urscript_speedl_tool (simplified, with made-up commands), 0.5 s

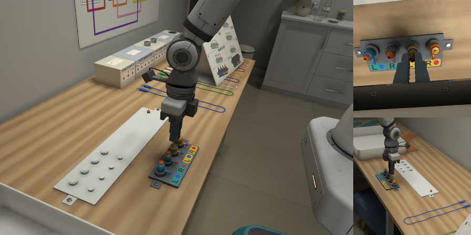R 34 394 551, 0 100 0, 37 -1 93, 8. Base. Camera 464, 5 52 85, 100 -10 0

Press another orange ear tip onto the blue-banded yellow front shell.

speedl(in_tool([-0.002, 0.001, 0.027, 0.00, 0.00, 0.00]), a=5)
rq_move(238)
set_base([0.000, 0.000, 0.000])
